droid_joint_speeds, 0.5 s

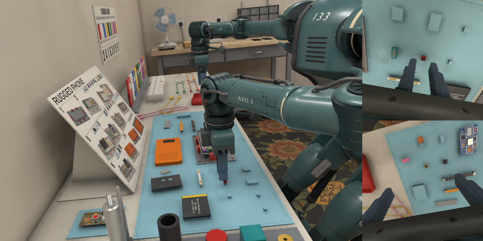R joints 89 66 -84 116 -88 95 -130, 401 -286 133, 0 0 -100, 0 100 0, 110. L joints 72 52 -82 113 78 -89 59, 411 210 39, 0 0 -100, 2 100 0, 24. Torso joints 305. Base. Camera 497 817 408, 0 -94 -35, -100 3 -9

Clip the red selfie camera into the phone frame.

[0.00, 0.00, 0.00, 0.00, 0.00, 0.00, 0.00, 0.00, -0.05, -0.01, -0.02, -0.02, -0.05, 0.04, -0.01, 0.78, 0.000, 0.000, 0.000, 0.000]
